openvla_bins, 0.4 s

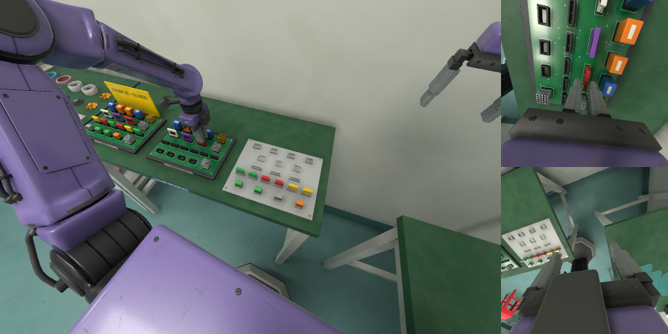R 405 -121 356, 0 58 82, 89 37 -27, 94. L -178 -111 667, 0 58 81, 35 -76 54, 16. Camera 541, 0 -58 -82

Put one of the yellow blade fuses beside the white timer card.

128 128 128 128 128 128 255 182 152 106 128 128 128 62
